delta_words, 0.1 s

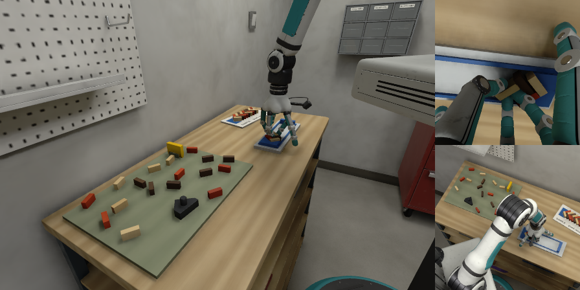R 199 352 789, -1 100 0, -98 -1 -21, 10, tips 0 -13 147, 94 -31 143, 7 10 147, -8 11 147, -101 -33 139. Base. Camera 1207, -1 45 90, 100 3 0

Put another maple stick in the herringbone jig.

R right 1 near 2 tipaway 0 close 10t500508496i500500500m499495498r500495498l499500499 B500500500
